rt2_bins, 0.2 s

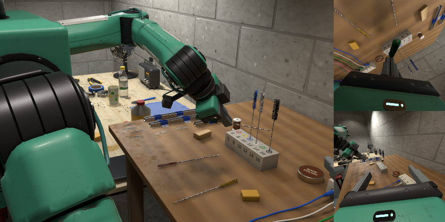R 555 -421 215, 56 83 -7, 83 -55 13, 110. L 549 -89 165, 65 -1 -76, 56 67 48, 2. Camera 18 -623 488, 51 78 -38, 84 -54 1

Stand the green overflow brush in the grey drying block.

0 128 128 128 128 128 128 0 138 126 136 169 128 85 254
